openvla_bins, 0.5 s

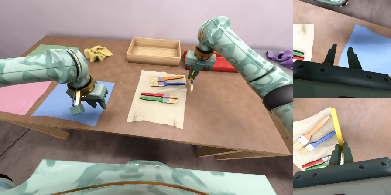R 223 -104 523, 2 54 84, 96 22 -16, 10. L -197 33 437, -1 53 85, -100 -8 4, 31. Base. Camera 481, 0 -54 -84

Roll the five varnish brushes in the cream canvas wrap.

149 134 123 128 90 68 17 168 99 134 128 162 182 71 128 128 128
